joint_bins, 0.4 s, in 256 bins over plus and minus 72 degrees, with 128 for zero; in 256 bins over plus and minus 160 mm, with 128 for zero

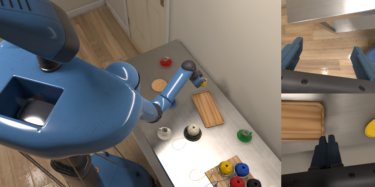R joints 20 19 86 -9 -86 22, 578 -435 91, 25 -25 -93, 68 73 -1, 4. L joints -12 -16 124 3 -78 129, 431 129 91, 48 -16 -87, -80 -49 -35, 94. Torso joints 737. Base. Camera -435 -522 1441, 52 24 -82, 33 -94 -6

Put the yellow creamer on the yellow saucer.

120 140 107 138 139 102 1 128 128 128 128 128 128 255 128 128 128 128
